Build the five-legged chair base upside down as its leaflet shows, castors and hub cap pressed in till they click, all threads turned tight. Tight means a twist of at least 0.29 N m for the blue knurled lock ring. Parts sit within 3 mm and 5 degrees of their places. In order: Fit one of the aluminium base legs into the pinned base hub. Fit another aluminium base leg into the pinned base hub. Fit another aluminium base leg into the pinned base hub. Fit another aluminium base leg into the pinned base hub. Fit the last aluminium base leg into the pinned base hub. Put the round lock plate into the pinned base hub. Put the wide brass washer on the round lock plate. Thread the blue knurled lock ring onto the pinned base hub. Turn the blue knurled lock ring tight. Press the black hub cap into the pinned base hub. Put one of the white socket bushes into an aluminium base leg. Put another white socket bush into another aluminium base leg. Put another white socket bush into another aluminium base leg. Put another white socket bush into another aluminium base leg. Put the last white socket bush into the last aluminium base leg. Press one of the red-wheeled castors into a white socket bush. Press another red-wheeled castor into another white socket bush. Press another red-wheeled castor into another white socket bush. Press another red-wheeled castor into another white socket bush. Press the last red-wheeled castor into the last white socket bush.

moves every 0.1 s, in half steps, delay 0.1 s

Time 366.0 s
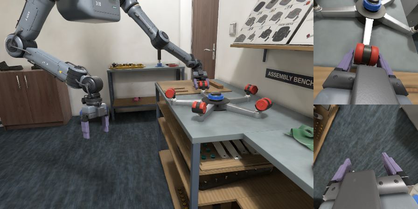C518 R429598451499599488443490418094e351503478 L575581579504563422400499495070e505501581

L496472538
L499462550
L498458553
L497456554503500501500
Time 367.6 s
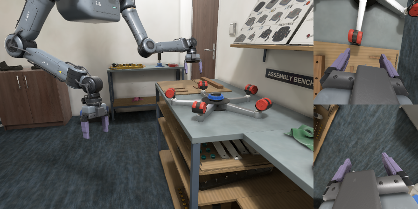C518 R429598451499599488443490418094e351503478 L563557595503590456400501494090e484512570

hold
hold
hold
hold
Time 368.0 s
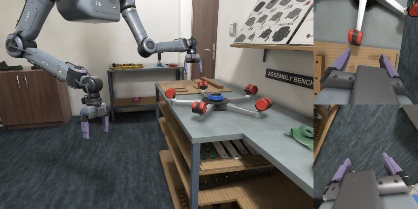C518 R429598451499599488443490418094e351503478 L563557595503590456400501494090e485512570

hold
hold
hold
hold
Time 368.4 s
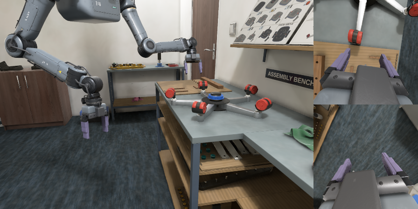C518 R429598451499599488443490418094e351503478 L563557595503590456400501494090e485512570

done
